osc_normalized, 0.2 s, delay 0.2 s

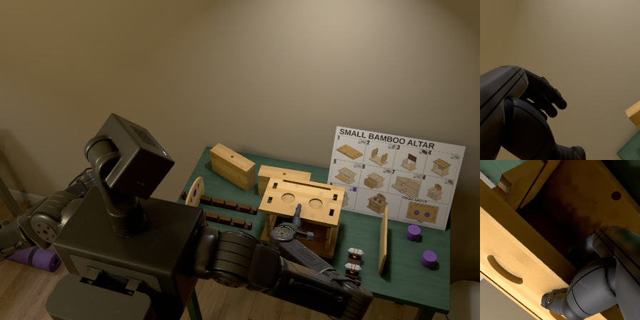R 513 -264 177, 99 0 17, 17 -5 -98, 11, tips 12 25 104, 17 49 105, 3 49 105, -11 48 102, -23 49 91. L 511 271 264, 66 -24 -71, -67 24 -70, 43, tips 12 -11 104, 18 -67 105, 3 -67 105, -10 -67 102, -24 -69 92. Base. Camera -416 -428 1342, 66 25 -70, 30 -95 -6

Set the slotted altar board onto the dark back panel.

[0.002, 0.004, -0.027, 0.000, 0.000, 0.000, 1.00, 0.000, 0.000, 0.000, 0.000, 0.000, 0.000, 0.000, 0.000, 0.000, 0.000, 0.000, 0.000, 0.000, 0.000, 0.000, 0.000, 0.000, 0.000, 0.000, 0.000, 0.000, -0.07, 0.000, 0.000, 0.000, 0.000, 0.000, 0.000, 0.000, 0.000, 0.000, 0.000, 0.000, 0.000, 0.000, 0.000, 0.000, 0.000, 0.000, 0.000]
